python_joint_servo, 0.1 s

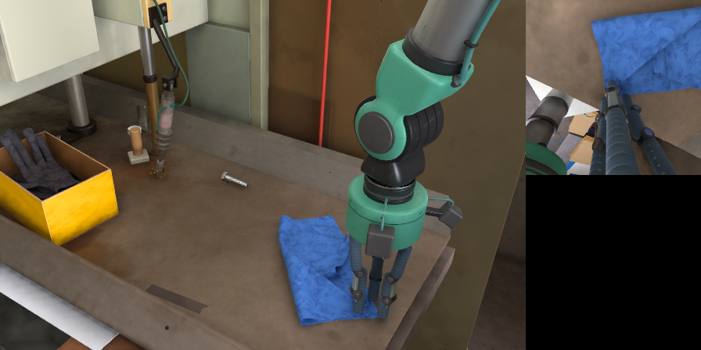R joints 60 -3 57 107 0 19 -92, 251 -380 18, 0 0 -100, 53 -85 0, 25. Torso joints 280. Camera 527 153 610, -17 -82 -54, -98 21 0
arm.servo_j([1.045, -0.055, 1.003, 1.869, 0.000, 0.327, -1.600])
arm.gripper.move(0.025)
torso.move(0.280)

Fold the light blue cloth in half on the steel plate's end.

arm.servo_j([1.045, -0.063, 1.000, 1.872, 0.000, 0.335, -1.601])
torso.move(0.278)
